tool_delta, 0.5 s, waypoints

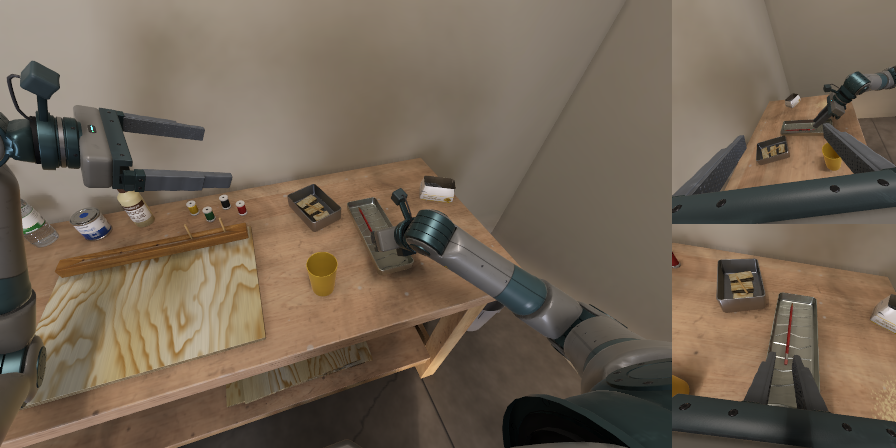R 123 583 515, -19 76 63, 96 0 29, 28. L -217 268 423, 72 44 54, 54 14 -83, 128. Camera 649, 0 72 70, 100 0 0

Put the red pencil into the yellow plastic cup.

R549503546500504500500 L500499500
